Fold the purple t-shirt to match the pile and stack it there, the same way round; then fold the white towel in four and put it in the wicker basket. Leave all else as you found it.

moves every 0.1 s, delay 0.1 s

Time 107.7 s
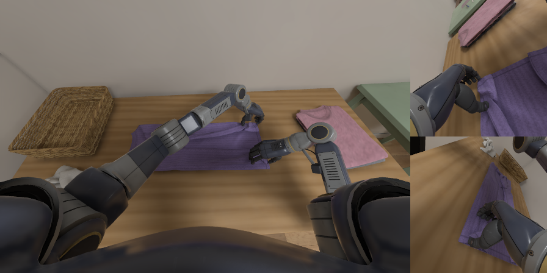C558 R563642307496600500400496502062t515508624i521586625m504585625r488587622l473589609e601615238 L560642360503600501402503481063t515492624i521415625m504415625r488414622l472412609e474592307 E500558

R499504497 L499504498
R497513496 L499512497
R497515496 L499515497
R498509497 L499509498
R499503499 L499504499
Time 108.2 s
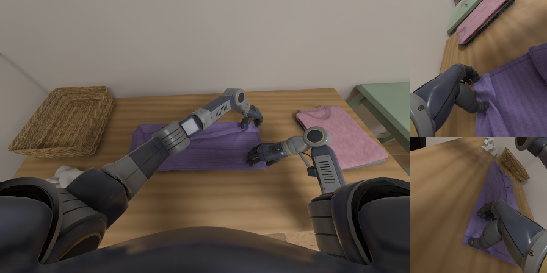C558 R562647306496600500400496502062t515508624i521586625m504585625r488587622l473589609e599616236 L560647359503600501402503481062t515492624i521415625m504415625r488414622l472412609e474593306 E500558

R499501499
R499502499
R499502499499500500500 L499503499t500500501
Rt501499500m500501500
hold
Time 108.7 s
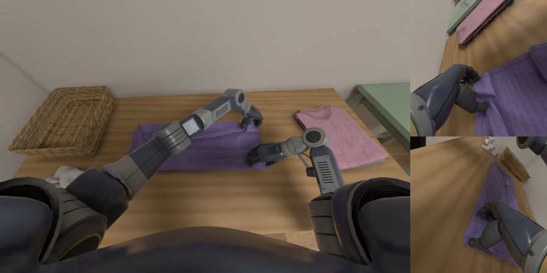C558 R562648306497600500400497502063t514508624i521586625m504585625r488587622l473589609e599616236 L561647359503600501402503481063t515492624i521415625m504415625r488414622l472412609e475593306 E500558

R499501500t501504500i500498500m500499500r500493500l500493500 L498503498t500496500i500503500m500501500r500507500l500507500
R498502500t501513500i500494500m500496500 L496503498t501487499i500507500m500503500
R497502499t502525497i500488499m500493499 Lt502475497i500513500m500506500l500504500
R496502499t503537491i499481497m500489498r500497500l500498500 L496503498t503463492i500519498m500511499r500503500l500502500
R496501500t503532491i499482497m500487498r500494500l500494500 L497503498t503468491i500518497m500512498r500506500l500506500
R497500500t501514496m500489499r499490500l500490500 L497502499t501484495m500511498r500510500l500510500
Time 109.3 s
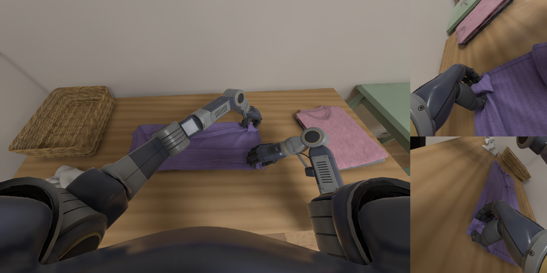C558 R562648306497600500400497502029t516532621i521573624m504578624r488580622l473581609e598617236 L560647359502600501402503481031t516470622i521429625m504421625r488421622l472419609e474594306 E500558

R497501499t500500501i500496500m500494500r499493500l500493500 L497501499t500496499i500506498m500506499
R497501498t499488505i500503501m500500501r500498500l500499500 L496501498t499508503i500499500m500500501r500502500l500501500
R497501499t498480506i501507502m500503502r500501500 L495501498t499517505i500494502m500498502r500498500
R497501499t498480505i501508502m500504502r500502500l500502500 Lt499519505i500493502m500497502r500497500l500497500
R496501499i501503501m500501502r500499500l500499500 L496502498i500497502m500501501r500501500l500501500
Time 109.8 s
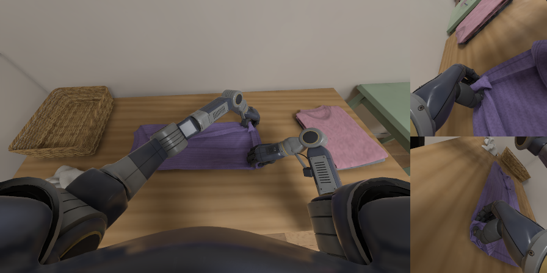C558 R560648306496600500400496502018t516535622i520567624m504569624r487572622l472574609e598617236 L558648359503600501402503481019t516464621i521433624m504429624r488429622l472427609e472595306 E500558

R497502499t499490502l500498500 L495504498t499512503i500499501
R498503500t500497501m500501500r500494500l500494500 L495505499t500504502m500501500r500506500l500506500
R498503500t501508499i499496499m500499500 L495505499t501492499i500506498m500502499r500506500l500506500
R497503500t502520495i499490498m500497499r500496500l500496500 L494505499t502481494i499512496m500506498
R496503500500500500500t503531489i499484496m500493498 L494504499t503471488i499518495m500509497l500503500
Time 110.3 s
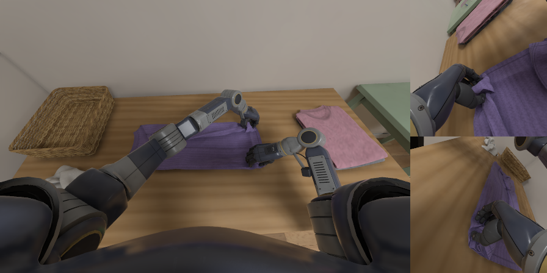C558 R559648306497600500400497502028t515527624i521569625m504569625r487567622l472569609e598617237 L558647359503600501402503481026t515471624i521431625m504430625r488433622l472431609e471596306 E500558

Rt503528487i500485495m500492497r500498500l500498500 L496503498t503474488i499515495m500508497r500502500
R497502499t502519491i500487496m500492498r500497500l500496500 L496502498t503480491i500513496m500506498r500502500l500502500
Rr500497500 L496502498t503480491i500514496m500506499r500503500l500503500
R497501499t502517492i499486496m501493499r500497500l500497500 L496503498m500506499
R496502500t502518491i499485495m501493499r500497500l500497500 L495504498t503479490i499516495m500507498r500503500l500503500
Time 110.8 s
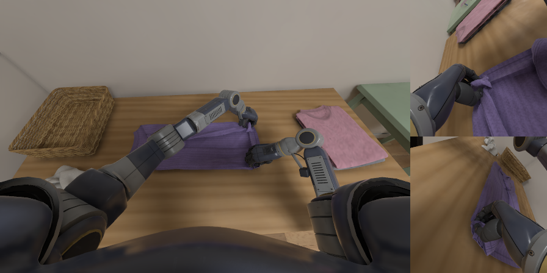C558 R558648306496600500400496502001t517546619i521561624m504563623r487563622l472565609e597618237 L556648358503600501402503481004t516456620i521438624m504437623r488437622l472435609e469597306 E500558

R496503500t502519490i499484494m500492498r500496500l500497500 Lt503479489i499518494m500508497r500503500l500503500
R496502499t503520490i500483494l500497500 L495504499t503478489r500503500
R496502499t503521490m500493498 L494504499m501508498
Rr500498500 Ll501501500
Rt502522489i499482493m501492497r500498500l500499500 L496505498i500519493m501508497r500501500
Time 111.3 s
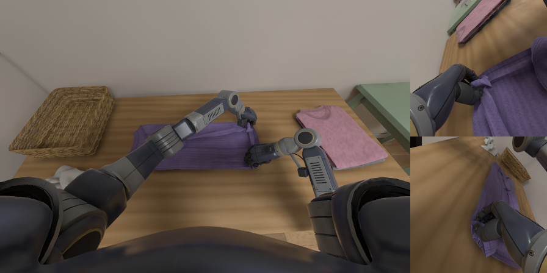C558 R556648306496600500400496502000t517545620i521561625m504561624r487559622l472560609e596618237 L555648358504600501402504481003t516456620i520437624m504438624r488441622l472439609e468598306 E500558

Rr500497500l500498500 Lt503477488m500509497l500502500
Rt502522488 Lr500501500
Ri499481493m500491497
L497504499i499520493r500501500
R499502500
Rt503523488
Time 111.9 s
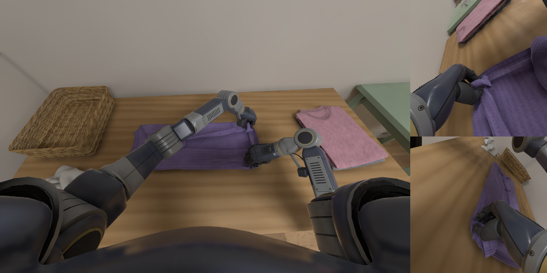C558 R556648306496600500400496502000t517545620i521561625m504560624r487557622l472558609e596618237 L554648358504600501402504481003t516456621i520438625m504439625r488443622l472441609e468598306 E500558

Rl501499500 L497505499t503476487i500520493r500501500
Ri499480492r500498499 Lm501509496
Rt503524487m501491496 Ll500501500
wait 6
R499499500e499496500 L497502499e501497499
R499492500e499489500 L497494499e501489499
R499484499e499482500 L498486499t503475487i499520493e501482499
R499480499e500480500 L499481498r500501500e501480500
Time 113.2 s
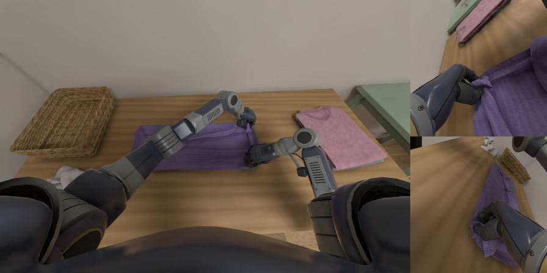C558 R556649306496600500400496502000t516546620i519561625m504560624r487556621l473557609e596618237 L554649358503600501402503481003t516456621i521438625m505439625r488444622l472442609e468599305 E500558

R499483498e500483500 L499483498i500521492m500509496e501483500
R499491498l500499500e500491500 L499490499r500501500l500501500e501490500
Lt503474486m500510496
hold
Lr500501500
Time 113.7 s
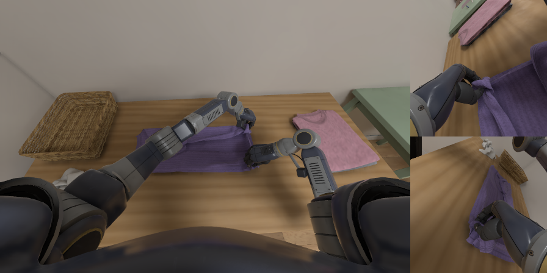C558 R556649306496600500400496502000t517546620i519562625m504560624r487556621l473557609e596618237 L554649358503600501402503481002t517456621i522439626m505440625r488445622l472443609e468599305 E500558

hold
Rm500490496 Li498521492m500510496
hold
R498495499500500499500 L497495499l501501500
R495488499500500498500t503524487r500499500 L494488498500501499500t503473486m500510496r500501500
R492482498500500498500i501479492 L492482498i499522491
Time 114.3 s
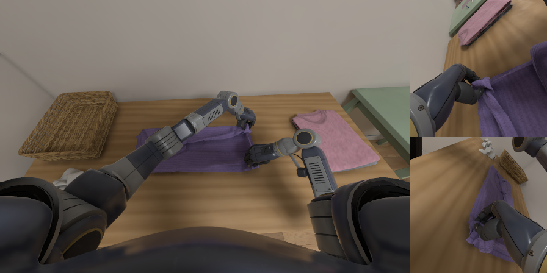C558 R555648305497600500400497502000t516546621i519562625m503559625r487555621l473556609e596618237 L554648358503600501402503481002t517456622i521439626m504440625r488445622l472443609e467599305 E500558

R490480498500500498500 L490479499500500499500t503473485
R489478498500500497500 L489477499500500499500t503472485m501511495l500501500
R487476498501500497500m501490496r500499500 L488476499500501498500
R486475498501500497500i497479491 L486474499
R484475498500500497500t502525486l500499500 L485474498r500501500
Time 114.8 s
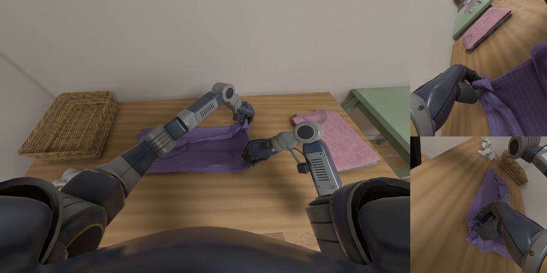C558 R551637305502600500400502502000t518546621i523561626m503559625r487555621l473556609e600616243 L549637358505600501402506482002t519456622i524439626m504441625r488446622l473445609e461599306 E500558

R483475498500501496500 L484474499499501499500
R482475498500501497500 L482474499499501498500
R481475498500500497500 L481475499500500498500
R480476498 L480476498500500498500e484497503
R479477498500500498500 L479477499500501498500
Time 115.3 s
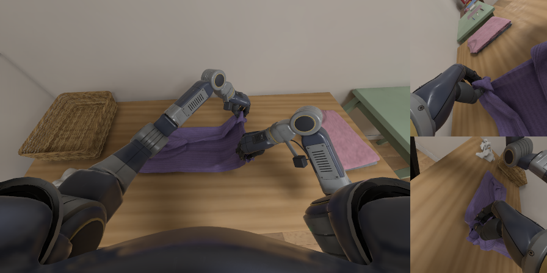C558 R542623304508600500400508502000t517546621i521561626m504559625r487554622l473555609e604611258 L540623357508600501402508483002t519456622i524439626m504441625r488447622l473445609e455599307 E500558

R479478498500500498500 L479477499500501498500
R479480499 L479479499500501498500
R479481499501500499500e499482533 L480481499
R480483499501500498500 L481483499500500499500
R481485499 L481484499500500498500
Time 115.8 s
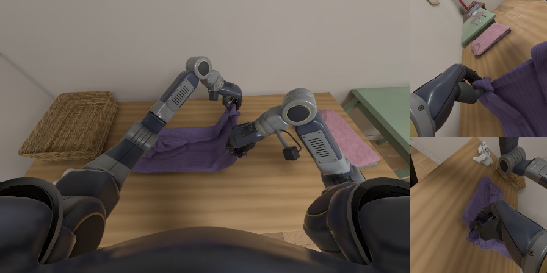C558 R531612304512599501401511502000t517546621i521561626m504559625r487554622l473555609e604603276 L529612357512599501402512484002t519456622i524439626m504441625r488447622l473445609e447598308 E500558

R482487499500500499500 L482486499
R484489499500500499500 L485489499500501499500
R490492499 L490493499
hold
hold
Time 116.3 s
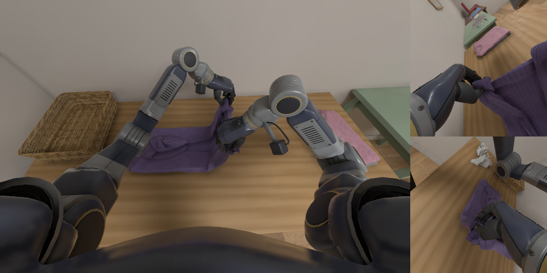C558 R523605304514599501401514502000t517546621i521561626m504559625r487554622l473555609e601596289 L522605357514599501402514485002t519456622i524439626m504441625r488447622l473445609e443597308 E500558

R500500499 L500499499
hold
hold
hold
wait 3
B500501500
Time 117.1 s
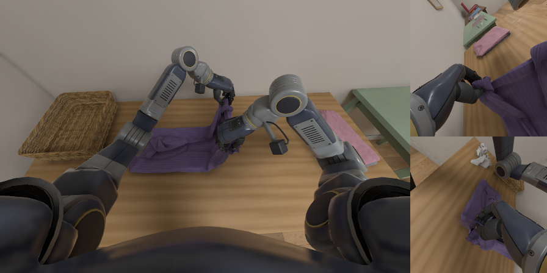C558 R523605304514599501401514502000t517546621i521561626m504559625r487554622l473555609e601596289 L521605357514599501402514485002t519456622i524439626m504441625r488447622l473445609e442597308 E500558

B500509500
B499521500
R496499499500500499500 B498534500
B497545500
B497554500
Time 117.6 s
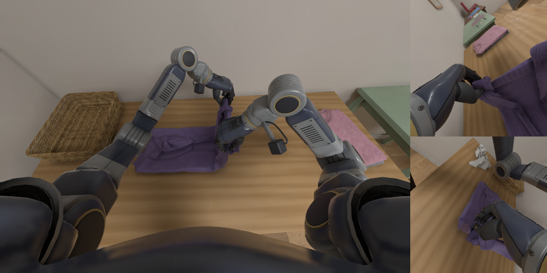C559 R522605304514599501401514502000t517546621i521561626m504559625r487554622l473555609e601596290 L520605357514599501402514485002t519456622i524439626m504441625r488447622l473445609e443597308 E500558

B497560500
B497562500
B497561499
B497557500
B497551500
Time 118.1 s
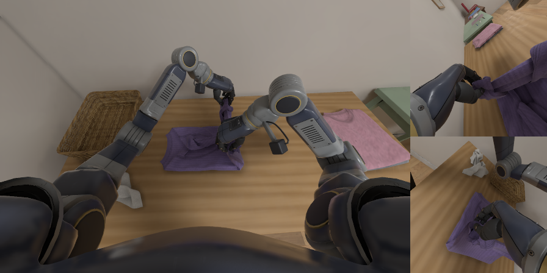C558 R523605304514599501401514502000t517546621i521561626m504559625r487554622l473555609e604596289 L521605357514599501402514485002t519456622i524439626m504441625r488447622l473445609e446597308 E500558

B498542500
B498532500
B499519500
hold
hold
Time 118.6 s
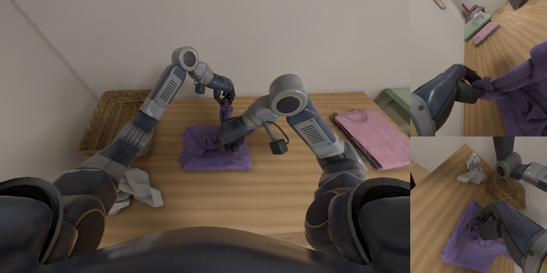C558 R524605304515599501401515502000t517546621i521561626m504559625r487554622l473555609e603596289 L522605357515599501402515485002t519456622i524439626m504441625r488447622l473445609e445597308 E500558

hold
hold
hold
hold
hold
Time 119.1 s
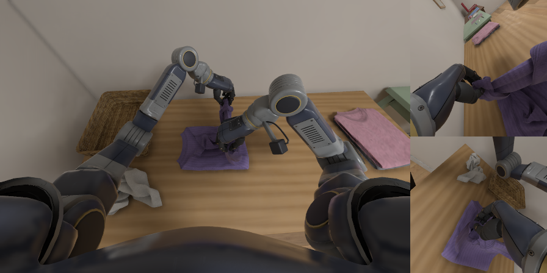C558 R523605304514599501401514502000t517546621i521561626m504559625r487554622l473555609e601596289 L521605357514599501402514485002t519456622i524439626m504441625r488447622l473445609e443597308 E500558

hold
hold
hold
hold
hold
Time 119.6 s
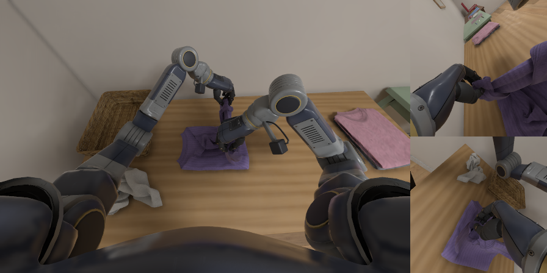C558 R523605304514599501401514502000t517546621i521561626m504559625r487554622l473555609e600596289 L521605357514599501402514485002t519456622i524439626m504441625r488447622l473445609e442597308 E500558

hold
R493503499500500498500 L493503499500500499500
R487507500500500497500 L487506500500500498500
R482509500501500496500 L482509500500500497500
R481510500501500495500 L481511500501500496500
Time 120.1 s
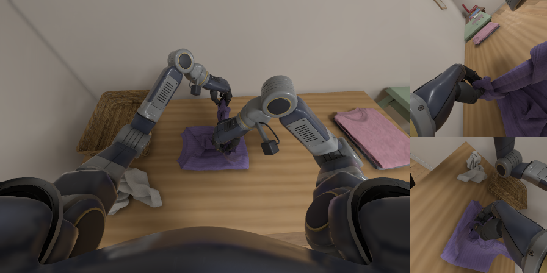C558 R519607305517599501401517502000t517546621i521561626m504559625r487554622l473555609e598595292 L518607358516599501402516485002t519456622i524439626m504441625r488447622l473445609e441599307 E500558

R480512499501500495500 L480512500501500496500
R479514499501500495500 L480513500500500496500
R479515500501500495500 L480515499500500496500
R479517500500500494500 L479517500500500496500
R478518500500500493500 L479518500500500496500
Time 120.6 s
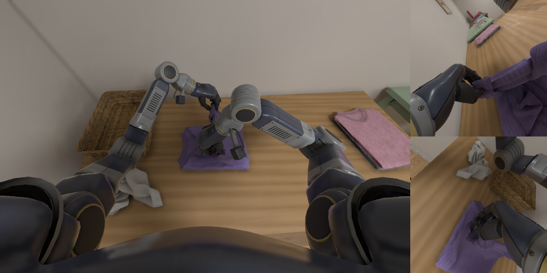C558 R509615305527596502404527502000t517546621i521561626m504559625r487554622l473555609e589593301 L507615358524597502404524485002t519456622i524439626m504440625r488447622l473445609e435607300 E500558

R479519500501499494500 L479519500500500495500
R480520500501499494500 L481520500500500496500
R482521499501500495500e480498509 L482520500500499497500
R483521499501500496500 L484521499500500497500
R484521499501500497500 L485522499
